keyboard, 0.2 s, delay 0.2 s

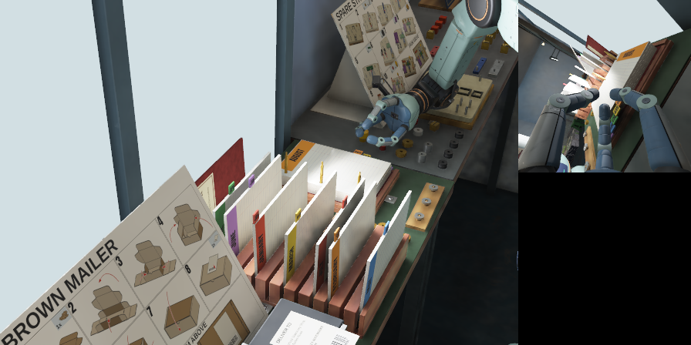R 238 816 1369, -74 7 -67, 3 100 8, 19, tips 0 -18 146, 15 9 146, -15 9 146. Base. Camera 894, 0 56 83, 100 0 0

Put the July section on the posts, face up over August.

> a2 r18 s19 i6 q5 j2
